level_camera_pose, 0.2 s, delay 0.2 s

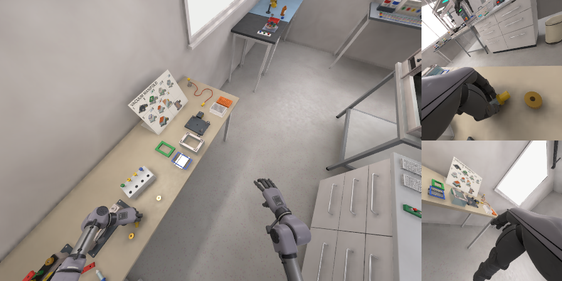R 255 760 101, -9 94 33, -25 -34 91, 96, tips 15 -12 123, 26 105 124, 5 106 125, -16 106 122, -40 102 103. L -439 948 -24, 2 100 -7, -95 0 -30, 10, tips 15 -36 124, 22 -61 125, 5 -61 125, -11 -40 63, -27 -38 57. Base. Head 0 62. Camera 968, 0 88 47, 100 0 0
R564690275491594533475466591096t500500500i500500500m500500500r500500500l500500500 L390737244502600493405500470010t500500500i500500500m500500500r500500500l500500500 B500500500 E500500

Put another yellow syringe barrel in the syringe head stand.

L390734244502600493405500470000t502486495i499508497m500507497r500500496l500500498
